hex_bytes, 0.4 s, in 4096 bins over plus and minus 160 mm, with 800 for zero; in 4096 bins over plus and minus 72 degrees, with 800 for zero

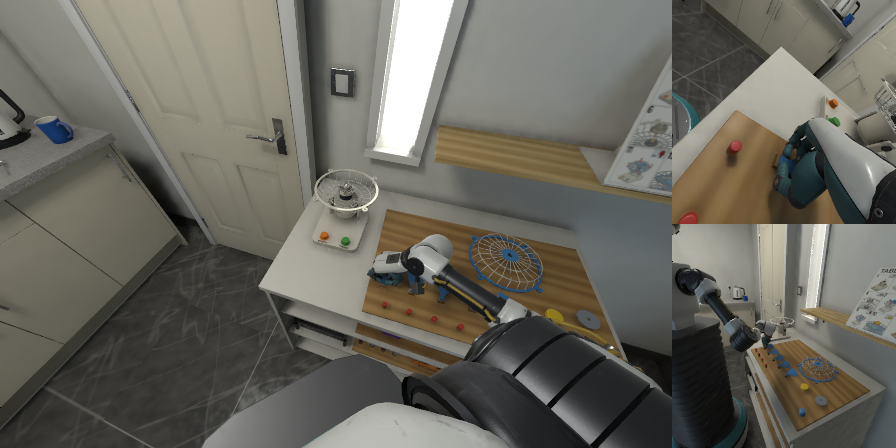R 151 688 371, 4 100 -1, -93 5 37, 2, tips 18 34 106, 19 57 106, 6 45 63, -10 43 56, -22 42 51. Base. Head -26 47. Camera 705, 0 74 67, 100 0 0

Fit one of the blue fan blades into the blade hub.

7D77F95CD8067FE808FED8028117EA7FD80D80D800800800800800800800800800800800800800800
